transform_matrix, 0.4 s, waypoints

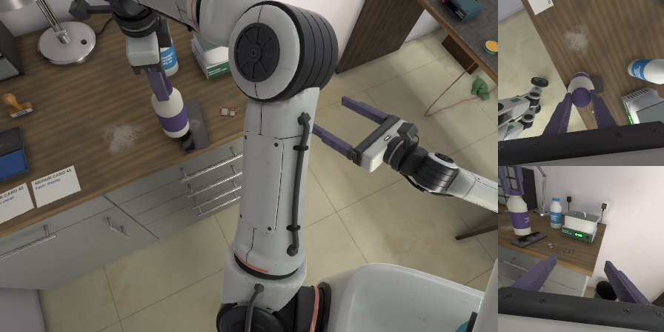R 508 197 119, 47 81 -35, 87 -50 0, 104. L 396 566 201, 0 0 -100, 87 49 0, 40. Camera 50 269 765, 38 10 -92, 32 -95 3
right matrix: 0.173 0.865 0.471 0.508 0.301 -0.502 0.811 0.197 0.938 0.001 -0.347 0.119; gripper: 0.104
left matrix: -0.485 0.874 0.000 0.396 0.874 0.485 -0.001 0.566 -0.001 -0.001 -1.000 0.201; gripper: 0.040

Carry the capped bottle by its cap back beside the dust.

right matrix: 0.173 0.865 0.471 0.508 0.301 -0.502 0.811 0.196 0.938 0.001 -0.347 0.119
left matrix: -0.485 0.874 -0.002 0.322 0.874 0.485 0.003 0.662 0.004 0.000 -1.000 0.202; gripper: 0.030
